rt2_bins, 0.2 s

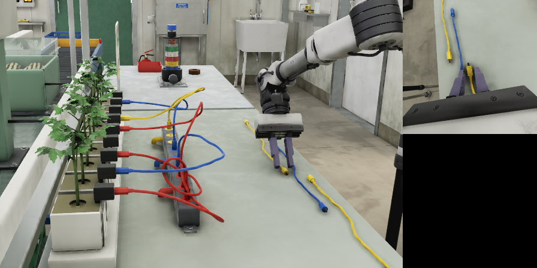R 633 -18 24, 16 62 -77, 97 -25 0, 22. Base. Camera 1233 958 432, -35 -89 -29, -93 36 2

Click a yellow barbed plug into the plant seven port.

0 129 129 123 128 128 128 204 128 128 128
